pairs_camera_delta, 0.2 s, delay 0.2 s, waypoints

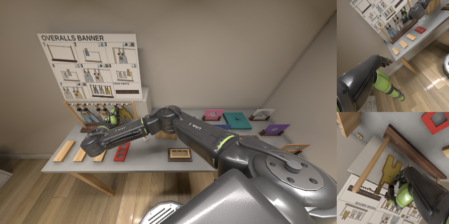R -269 -16 582, -1 -92 40, -12 39 91, 4, tips 19 33 107, 18 58 108, 6 45 62, -10 43 56, -22 41 51. L -569 269 186, 0 71 70, -11 70 -71, 96, tips 15 12 123, 21 -106 124, 4 -106 125, -13 -107 122, -28 -104 102. Base. Head -30 44. Camera 563, 0 -72 -69

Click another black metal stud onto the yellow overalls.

R: position x=+0 y=+0 z=+0 rotation rx=+0.1 ry=+0.3 rz=-0.1 grip=-4 thumb thumb_x=+1 thumb_y=+18 thumb_z=-11 index index_x=+4 index_y=-17 index_z=-11 middle middle_x=+0 middle_y=+0 middle_z=+0 ring ring_x=+0 ring_y=+0 ring_z=+0 little little_x=+1 little_y=-1 little_z=+0 | L: position x=+0 y=+0 z=+1 rotation rx=+0.1 ry=+0.0 rz=+0.0 | base forward=+0 left=+1 turn_left=+0.0 | head pan=+0.5 tilt=-0.4
